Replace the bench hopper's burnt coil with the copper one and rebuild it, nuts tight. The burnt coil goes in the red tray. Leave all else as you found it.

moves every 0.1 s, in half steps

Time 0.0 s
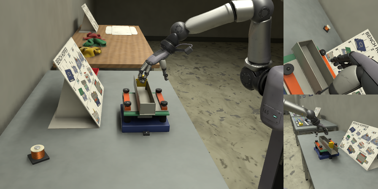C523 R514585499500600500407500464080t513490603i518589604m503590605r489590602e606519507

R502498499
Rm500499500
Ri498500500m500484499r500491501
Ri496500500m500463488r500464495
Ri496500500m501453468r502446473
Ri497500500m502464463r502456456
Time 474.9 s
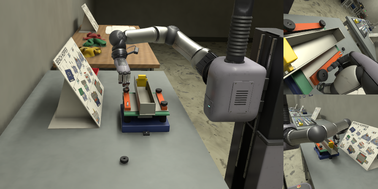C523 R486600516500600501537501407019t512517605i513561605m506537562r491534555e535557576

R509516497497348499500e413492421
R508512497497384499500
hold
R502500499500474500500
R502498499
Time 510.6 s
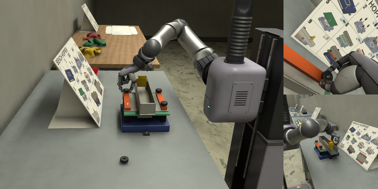C523 R487603515500600499401500516009t513525604i513556605m506537553r492536547e546549579

Rt505526489i505473488
Rt505524490i505475489
R503498501t503522492i504477491
R503498501502508499500t504525490i505473488
R503498501502534499500t504531485i506467483
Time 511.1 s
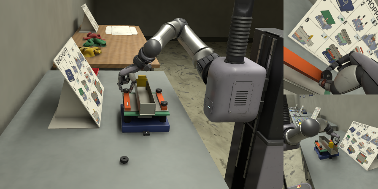C523 R487603515500600499402500520009t514525604i515556605m506537553r492536547e545548578

R502498499502562499500t503528487i503470485e462452449
R502498499504582499500t504532484i505466482
R503498501502590499500t506533483i505465480
R503498503502594499500t508533483
R505498503502588499500t509532484i505467482e456464430
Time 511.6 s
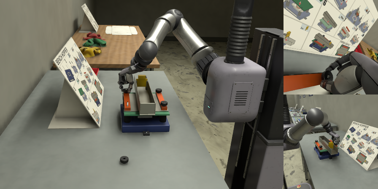C523 R486603515500600499429501570008t509525604i515555605m506537553r492536547e537538566

R505498503502562499500t510531485i504468484
Rt510530486i504470485
Rt511529487i504471486
Rt511528488i503473487
R507498502502502499500t511527489i503473488
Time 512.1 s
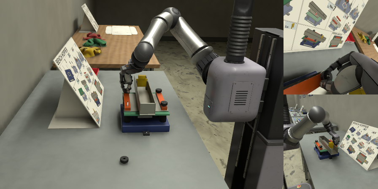C523 R486603515500600499444501583009t511524604i514555605m506537553r492536547e533535560

R501498497500500500500t510526489i504475489
R501498497
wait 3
R501498497500500500500
hold
hold
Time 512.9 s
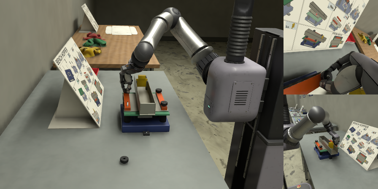C523 R486603515500600498443501582010t511524604i512555605m506537553r492536547e533535560

hold
Rt507518494i503483494
Rt502504499i501496499
Rt500499500i500501500
Rt500498500i499502500
Rt501497500i500503500
Rt501493500i500504500m500500501r500500501
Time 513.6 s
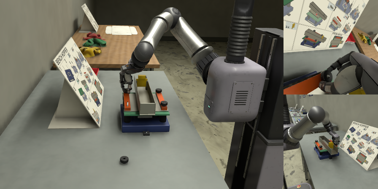C523 R486603515500600498444501583014t511521604i512559605m506537553r492536547e533535560

Rt501492500i500507500m500499505r500499504
Rt501495500i500504500m500500505r500497505
Rm500500505r500498506
Rm500500505
R501492497r500500504
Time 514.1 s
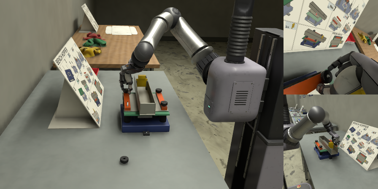C523 R486603515500600498444501583023t512515604i513564605m506537560r492534553e533535560

R504472499504502499500
R504452494
R504440482502498499500m499500501
R504442461500488500500
R503458427500474500500e492478463
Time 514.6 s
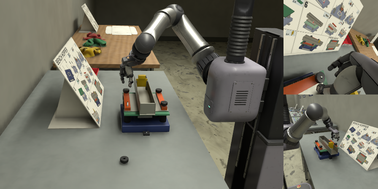C523 R487593512500600500442500581023t512515604i513564605m505537562r492534555e535532558

R504476398500464500500e477478442
R503492377500456500500e468482428
R505498368500454500500e465484421
R504500366500452500500e467488418
R505498363500452500500e470492417
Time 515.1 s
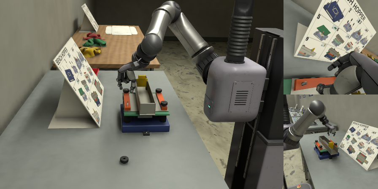C523 R487592486500600500419500559023t512515604i513564605m505537562r492534555e529528544

R505498363500452500500e472496416
R505498363498452501500e475500418
R504500366498452501500e475504420
R504500366498452501500e477510419
R504500366498452501500e481514418
